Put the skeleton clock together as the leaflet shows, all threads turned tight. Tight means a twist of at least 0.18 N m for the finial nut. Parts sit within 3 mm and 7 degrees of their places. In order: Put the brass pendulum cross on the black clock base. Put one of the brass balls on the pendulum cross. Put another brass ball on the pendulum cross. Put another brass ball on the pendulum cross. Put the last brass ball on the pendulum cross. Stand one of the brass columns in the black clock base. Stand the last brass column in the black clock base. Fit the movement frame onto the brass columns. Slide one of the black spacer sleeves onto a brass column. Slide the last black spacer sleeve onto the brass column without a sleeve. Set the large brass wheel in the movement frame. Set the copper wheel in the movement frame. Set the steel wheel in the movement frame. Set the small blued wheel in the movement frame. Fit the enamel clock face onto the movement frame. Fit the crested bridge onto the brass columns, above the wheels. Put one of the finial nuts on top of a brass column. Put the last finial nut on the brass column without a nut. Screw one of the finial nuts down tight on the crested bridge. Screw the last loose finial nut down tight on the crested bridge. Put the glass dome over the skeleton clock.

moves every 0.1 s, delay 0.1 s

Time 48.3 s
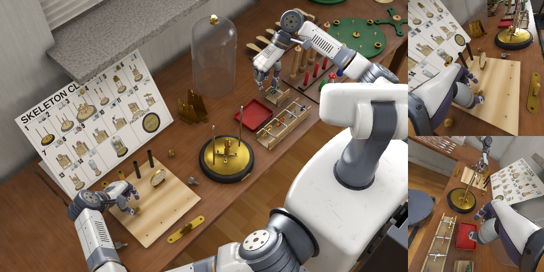C554 R549780505508598485413500450018t515524624i515570625m507543574r490540566l479539559e627756483 L440814414540591497491500400022t515479625i516427626m506457574r490460566l478461560e453755321

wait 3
R500500500
hold
hold
L500509500
L500518499
L501523499
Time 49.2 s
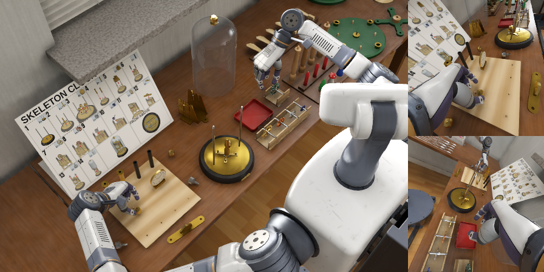C554 R549780506509598485413500450018t515524624i515570625m507543574r490540566l479539559e627755483 L440816414540591496491500400022t515479625i516427626m506457574r490460566l478461560e453755322

R500500500 L500519500
L500516500
L500512500
L500507500
hold
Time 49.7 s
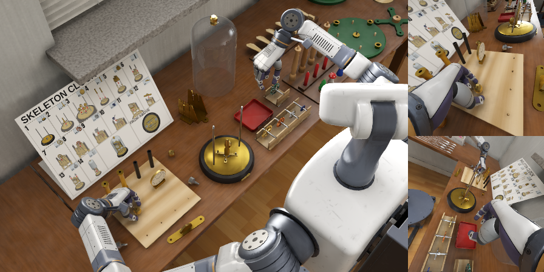C554 R549780506509598485413500450018t515524624i515570625m507543574r490540566l479539559e627755483 L440825413541591496491500400022t515479625i516427626m506457574r490460566l478461560e455759324

hold
Lt500493500i500507500
hold
Lt500493499i500507499
Lt499494499i499505499
Li500506499m500500499r500500499l501500499
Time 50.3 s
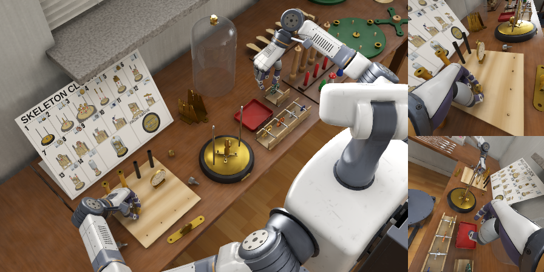C554 R549780506509598485413500450018t515524624i515570625m507543574r490540566l479539559e627755483 L440825413540591496491500400012t516472624i516434626m506457574r490460566l478461560e455760324

Lt500494498i501508498m500500497r500500497l501500497
L500499500t500493498
L500495500i501506499m500500497r500500497l501500497
L500490500t500495499i500504499m500500497r500500497l500500497
L500486500m500500497
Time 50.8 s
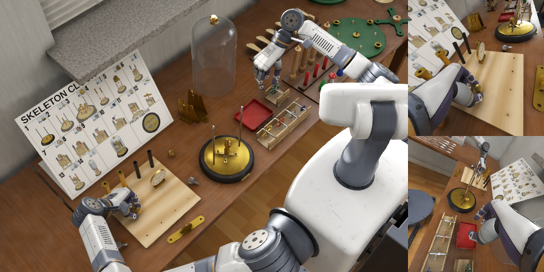C554 R549780506509598484413500450018t515524624i515570625m507543574r490540566l479539559e627755483 L440824413540591496491500400010t515471624i515436626m506456571r490460563l479461557e455759324

L500486500m500500497r500499498l500499499
L499489500t501495499i501505499l500499499
L499493500t501494499i501506499r500499499
Lt501493498i501507498m500499499r500499498l500499499
Lt501492499i501508498m500499498l500499498
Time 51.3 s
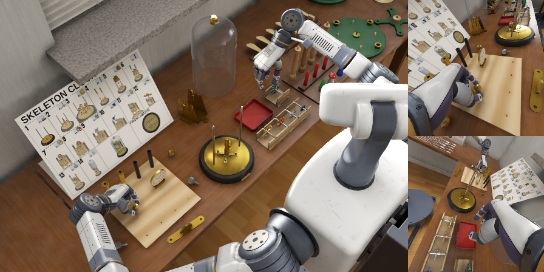C554 R549780506509598484413500450018t515524624i515570625m507543574r490540566l479539559e627755483 L439819413540591496491500400010t515471624i515436626m507456567r490459560l479460554e454757322

Lt501491498i501509497m500500497r500499498
Lt501490498i501510497m500500497r500499498l500499498
Lr499499498
Lr499499498
Lm500499499l500500499
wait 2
L512496505e498496498
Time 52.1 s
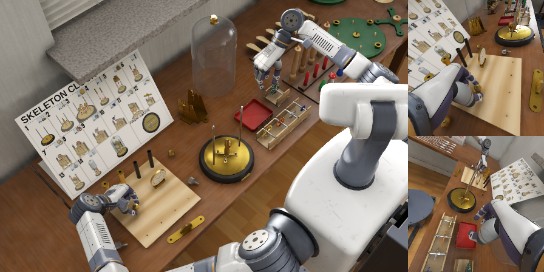C554 R549780506509598484413500450018t515524624i515570625m507543574r490540566l479539559e627755483 L439819413540591496491500400010t515471624i515437625m507455563r490457556l478458551e454757322

L524491510499501500500
L534484518499503500500
L535480523500504500500
L536479531500506500500
L537482536500507500500
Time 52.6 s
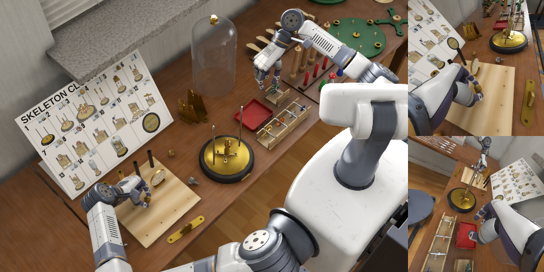C554 R549780506509598485413500450018t515524624i515570625m507543574r490540566l479539559e627755483 L451814419540591495488500401010t515471624i515437625m507455563r490457556l478458551e453756323

L537487541500507500500
L538492541500507500500e501502539
L537495541500507500500
L538498541500507500500
L538500542500507500500
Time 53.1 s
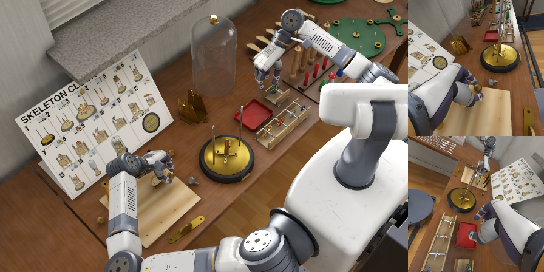C554 R549780506509598485413500450018t515524624i515570625m507543574r490540566l479539559e627755483 L469808438539591490476499403010t515471624i515437625m507455563r490457556l478458551e453757340

L538500542500507500500t501491498i501508498
L538500541500507501500t501494499i500505499m500501501l501500501
L539500541501507501500t501496499i500504499m500501502r500500501e517498546
L539500538501507500500t501495499i501505499m500501503r500501502l501501502
L538501533500506500500t501494498i501507498
